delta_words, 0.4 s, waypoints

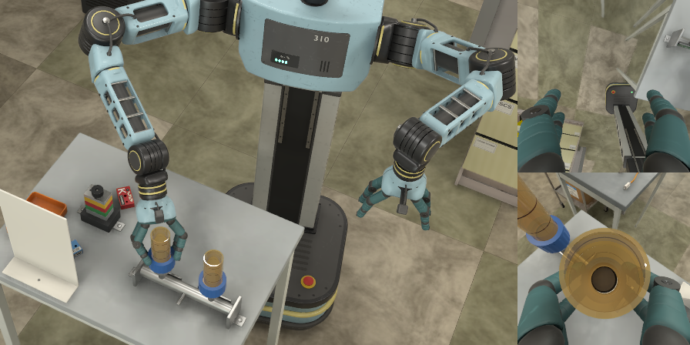R -106 1593 1029, 15 80 -58, -97 0 -25, 47, tips 19 -31 131, 19 32 131, -19 31 131, -19 -31 131. L 369 1395 1025, 0 100 0, -98 0 19, 112, tips 19 66 131, 19 -66 131, -19 -66 131, -19 66 131. Base. Camera 1720, 5 78 62, 100 -7 0

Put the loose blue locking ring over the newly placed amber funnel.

R right 7 up 2 away 1 cw 50 close 15t500510498i500485497m500484497r500516497 L near 1 tipaway 0 B500500500
